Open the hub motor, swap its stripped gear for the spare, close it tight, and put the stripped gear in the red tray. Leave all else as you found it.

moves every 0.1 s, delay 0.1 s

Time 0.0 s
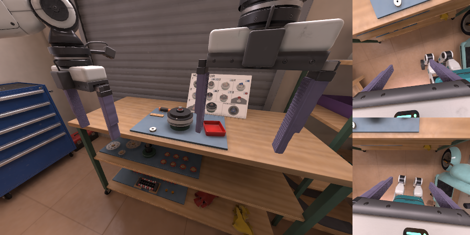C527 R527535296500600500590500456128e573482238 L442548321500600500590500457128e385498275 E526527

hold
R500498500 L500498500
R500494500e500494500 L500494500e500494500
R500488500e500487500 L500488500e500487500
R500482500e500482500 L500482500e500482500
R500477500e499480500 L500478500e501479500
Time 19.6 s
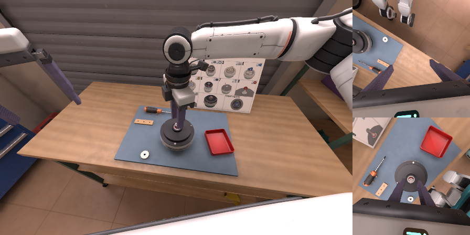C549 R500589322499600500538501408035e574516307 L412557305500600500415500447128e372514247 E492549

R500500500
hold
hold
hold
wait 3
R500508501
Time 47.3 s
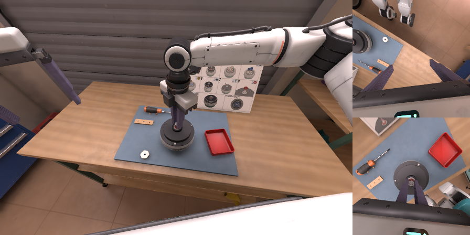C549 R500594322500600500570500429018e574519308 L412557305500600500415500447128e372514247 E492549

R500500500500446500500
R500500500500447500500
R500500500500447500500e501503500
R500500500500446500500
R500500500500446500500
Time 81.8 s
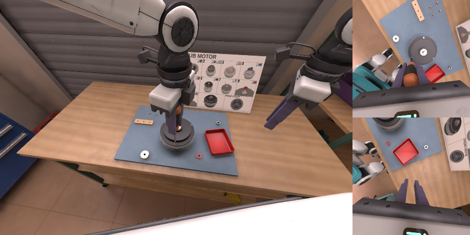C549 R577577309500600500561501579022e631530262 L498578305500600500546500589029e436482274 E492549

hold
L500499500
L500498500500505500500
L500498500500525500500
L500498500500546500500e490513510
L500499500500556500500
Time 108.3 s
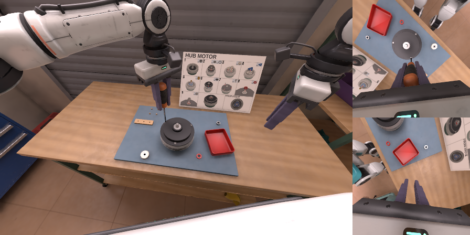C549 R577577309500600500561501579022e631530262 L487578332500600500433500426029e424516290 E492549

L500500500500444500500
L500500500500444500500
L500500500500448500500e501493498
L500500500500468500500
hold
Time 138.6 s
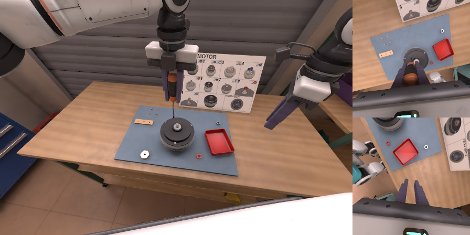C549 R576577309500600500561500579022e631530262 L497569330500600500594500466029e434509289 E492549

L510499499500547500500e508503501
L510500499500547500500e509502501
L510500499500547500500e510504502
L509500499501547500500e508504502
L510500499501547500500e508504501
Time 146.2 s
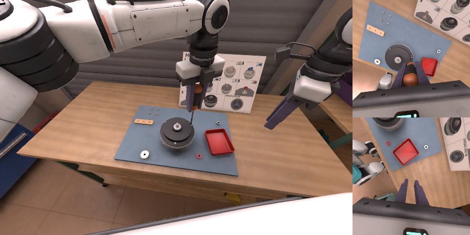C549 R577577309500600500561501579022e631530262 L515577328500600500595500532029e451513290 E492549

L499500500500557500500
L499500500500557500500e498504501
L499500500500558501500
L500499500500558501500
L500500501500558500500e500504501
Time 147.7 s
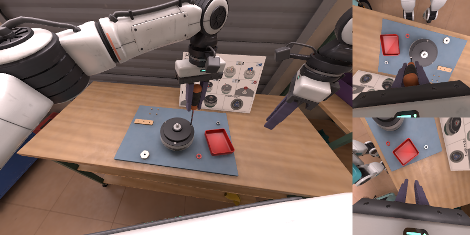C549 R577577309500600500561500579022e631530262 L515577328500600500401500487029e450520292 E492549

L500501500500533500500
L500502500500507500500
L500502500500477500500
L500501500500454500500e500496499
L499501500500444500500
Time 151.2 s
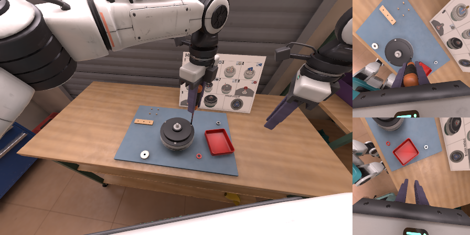C549 R577577309500600500561501579022e631530262 L516577328500600500572500569029e451512290 E492549

L500500500500558500500e499504501
L500500500500558500500
L499499500500558500500
L499500500500558501500e500503501
L499500501500557501500
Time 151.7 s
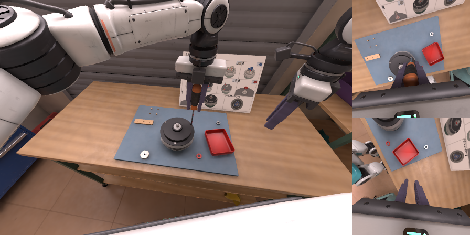C549 R576576309500600500561501579022e631529262 L515577327500600500590500456029e450515291 E492549

L500500501500557501500
L500500500500558500500e500503501
L500500500500558500500
L500500501500557500500
L500500501500557500500e501503501
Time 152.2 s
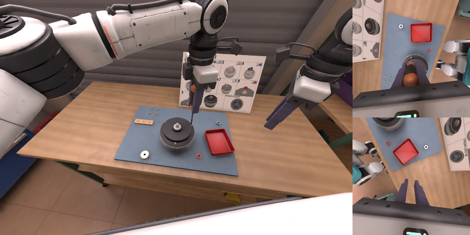C549 R577577309500600500561501579022e631530262 L515577328500600500511500401029e450517291 E492549

L500499501501558500500
L500499501501558500500
L500500500500558501500e502502500
L501500500500558501500
L501500500500558500500
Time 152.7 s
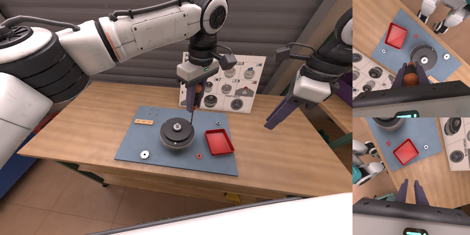C549 R577577309500600500561501579022e631530262 L515577328500600500416500446029e450519291 E492549

L501501500500557500500e499502500
L500501500500553500500
L501501500500533500500
L500502500500507500500
L500501500500477500500
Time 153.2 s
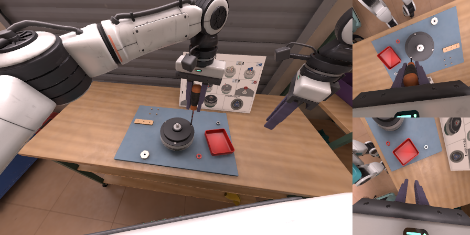C549 R577577309500600500561501579022e631530262 L515577328500600500407500536029e451521292 E492549

L499501500500454500500e500498500
L499501500500445500500
L499500500500443500500e499496499
L499500500500442500500
L500500500500442500500e499496499
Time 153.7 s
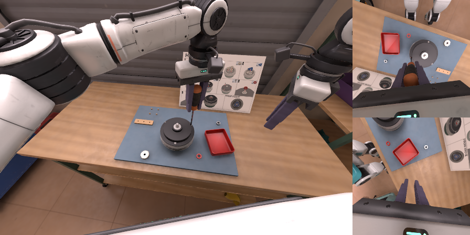C549 R577577309500600500561501579022e631530262 L515578328500600500409500459029e450520291 E492549

L500500499500442500500
L500500499500442500500
L500500499500443500500e500497499
L500500500500443499500
L500500500500442499500e499494499
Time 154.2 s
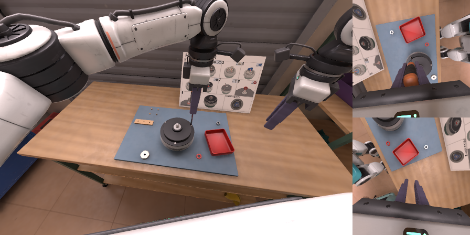C549 R577577309500600499561501579022e631530262 L515578328500600500496500400029e450518291 E492549

L500500500500442500500
L501500500500443500500
L501500500500443500500e500494498
L500500500500442499500
L500501500501442500500
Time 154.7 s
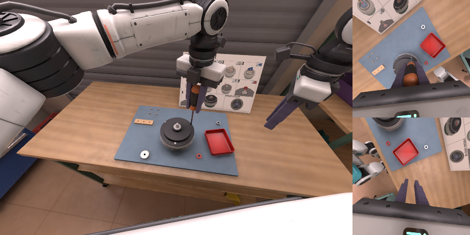C549 R576577309500600500561501579022e631530262 L515578328500600500588500452029e450516291 E492549

L501500500500442500500e501495498
L501500500500442500500
L501501500500443500500
L500501500500443500500e501494498
L500501501500442499500
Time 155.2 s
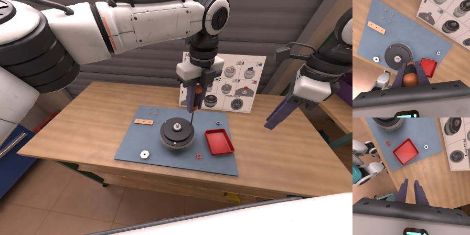C549 R577577309500600500561501579022e631530262 L516577328500600500582500557029e451513290 E492549

L500501501500446500500
L500501500500467500500
L500501500500489500500
hold
L500501500500500500500
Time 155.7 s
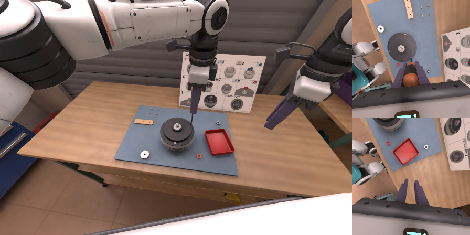C549 R577577309500600500561501579022e631530262 L516578328500600500522500598029e451511289 E492549

hold
L500500500
L500499500
L500498500500504500500
L500497500500525500500e501499500
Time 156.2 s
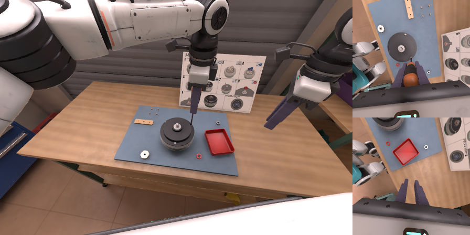C549 R577577309500600499561501579022e631530262 L516577328500600500522500597029e451511289 E492549

L500498500500547500500
L500499499500556501500
L499500499500557501500e499504501
L500500499500557500500
L499500500500557500500
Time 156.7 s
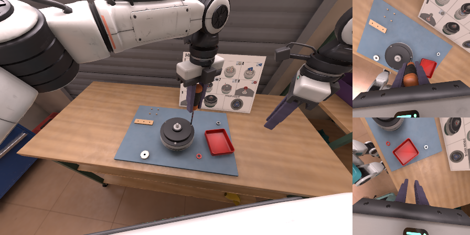C549 R576577309500600500561501579022e631530262 L515577327500600500591500542029e451513290 E492549

L499500500500558501500e500504501
L499500501500558501500
L500500500500557500500e500503501
L500500500500557500500
L499499501500558501500
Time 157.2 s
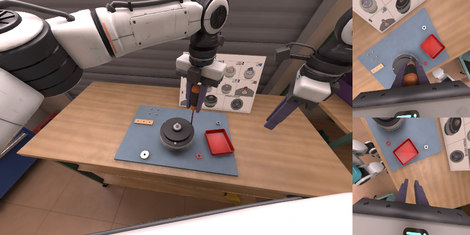C549 R577577309500600499561501579022e631530262 L515577327500600500578500437029e450516291 E492549

L499500501500558501500e499503500
L500500501500558500500
L500500501500557500500
L501500500500557500500e500502500
L501500500500558500500
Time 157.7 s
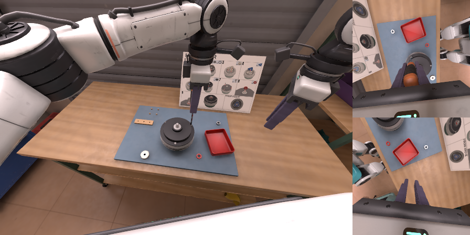C549 R577577309500600500561501579022e631530262 L515577328500600500479500402029e450518291 E492549

L500499500500558500500
L500499501500558500500e500502500
L501500501501558500500
L501500500501558500500
L501501500500557500500e500500500
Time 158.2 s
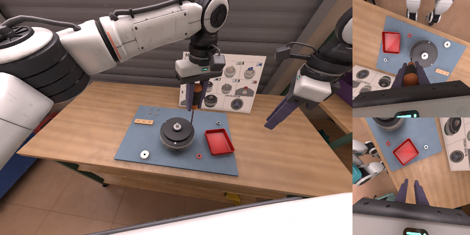C549 R577576309500600500561501579022e631530262 L515577328500600500403500476029e450520291 E492549

L500501500500553501500
L500501500500533500500
L500502500500507500500
L500501500500477500500
L500501500500454500500
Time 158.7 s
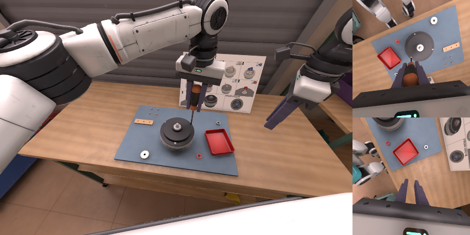C549 R577577309500600500561501579022e631530262 L515578328500600500405500530029e451521292 E492549

L500501500500445500500e499497499
L499501500500443499500
L499501500500442499500
L500501500500442500500e500497499
L500501500500442500500
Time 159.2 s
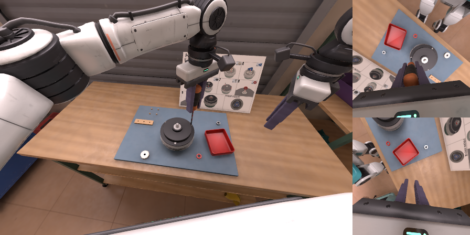C549 R577577309500600500561500579022e631530262 L515578328500600500427500431029e450520292 E492549

L500501500500442500500
L500501500500442500500e499496499
L500501500500443500500
L500501499500443500500
L500501500500442499500e498495499
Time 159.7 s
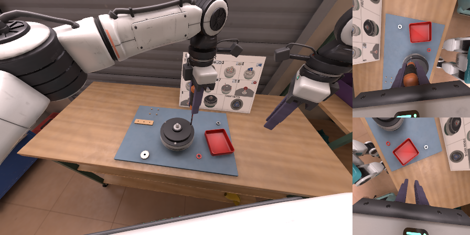C549 R577577309500600500561500579022e631530262 L515578328500600500529500404029e450518291 E492549

L500501500500442499500
L501501500500442500500
L501501500500442500500e502495499
L501501500500442500500
L501501500500442500500
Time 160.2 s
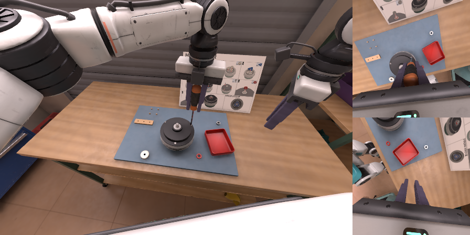C549 R576577309500600500561501579022e631530262 L515577328500600500599500484029e450515291 E492549

L501501500500443500500e500495498
L500501500500443499500
L500501500501442500500
L501501501500442500500e503494498
L500501501500446500500
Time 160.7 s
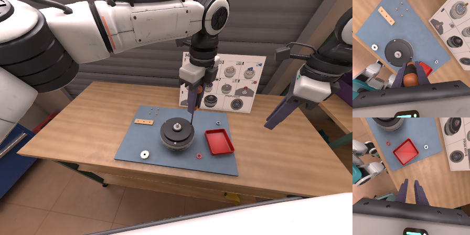C549 R577577309500600500561500579022e631530262 L516577328500600500558500581029e451513290 E492549

L500501500500467500500
L500501500500489500500
hold
hold
L500499500
L500498500500505500500
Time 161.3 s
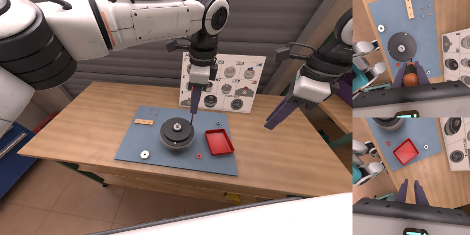C549 R577577309500600500561501579022e631530262 L516577328500600500520500598029e451512289 E492549

L500497500500525500500
L500498499500547500500e499502501
L499499499500556500500
L499500500500557501500
L500500500500558501500e500504500
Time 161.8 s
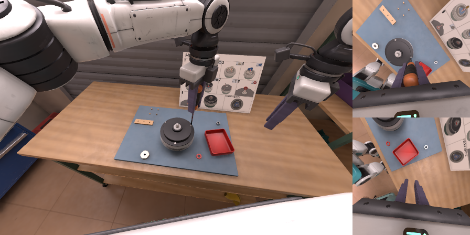C549 R576577309500600500561501579022e631530262 L516577328500600500572500569029e450513290 E492549

L500500500500558500500
L499499500500558500500
L499500500500557501500e499503500
L500500500500557501500
L500500500500558500500
